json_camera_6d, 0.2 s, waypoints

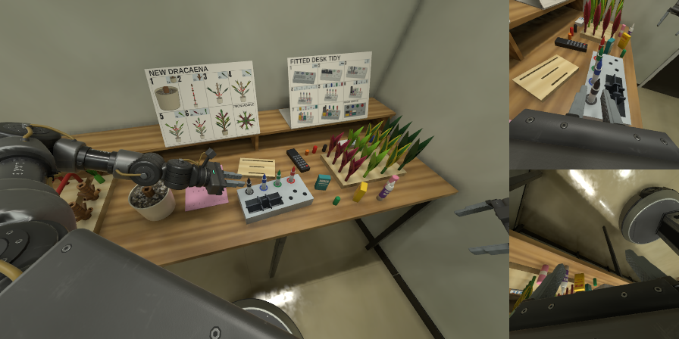R 610 174 516, -39 50 77, -37 68 -63, 110. L -54 39 651, 83 12 55, 33 69 -65, 26. Base. Head 22 47. Camera 629, 0 -68 -73
{"right": {"position": [0.610, 0.174, 0.516], "rotation": [0.840, 0.537, 0.078, -0.375, 0.678, -0.633], "gripper": 0.110}, "left": {"position": [-0.054, 0.039, 0.651], "rotation": [0.452, -0.718, -0.530, 0.330, 0.686, -0.648], "gripper": 0.026}, "base": [0.000, 0.000, 0.000], "head": [0.382, 0.821]}

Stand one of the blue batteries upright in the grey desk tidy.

{"right": {"position": [0.610, 0.174, 0.516], "rotation": [0.840, 0.537, 0.078, -0.375, 0.678, -0.633], "gripper": 0.110}, "left": {"position": [-0.071, 0.010, 0.647], "rotation": [0.459, -0.793, -0.402, 0.452, 0.597, -0.662], "gripper": 0.026}, "base": [0.000, 0.000, 0.000], "head": [0.381, 0.820]}
